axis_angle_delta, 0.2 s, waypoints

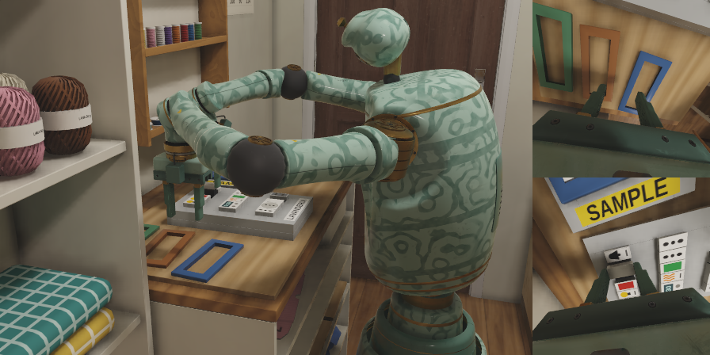R 559 63 87, 0 0 -100, -100 0 0, 43. L 497 321 107, 0 0 -100, -100 0 0, 53. Base. Camera 4 1291 532, 29 -90 -31, -95 -31 0

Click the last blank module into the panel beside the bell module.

right position: 0.0 0.0 -2.3; rotation: 0.03 0.46 0.89 1.5; gripper: 3.3
left position: 0.0 -0.1 0.0
base: -0.1 0.1 0.0
